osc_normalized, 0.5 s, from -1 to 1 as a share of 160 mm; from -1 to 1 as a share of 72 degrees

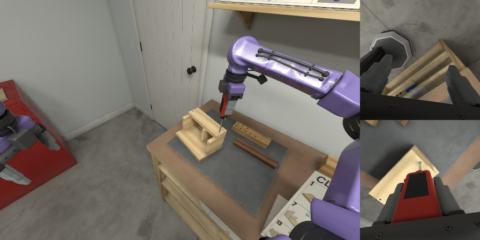R 516 -322 303, 2 0 -100, -97 24 -2, 46. L 418 283 322, 0 0 -100, 93 -37 0, 88. Base. Head -15 43. Camera 126 -20 656, 71 -20 -68, -27 -96 0

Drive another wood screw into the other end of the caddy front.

[0.000, 0.000, -0.015, 0.000, 0.000, 0.000, 0.23, 0.000, 0.000, 0.000, 0.000, 0.000, 0.000, -0.88, 0.000, 0.000, 0.000, 0.000, 0.000]
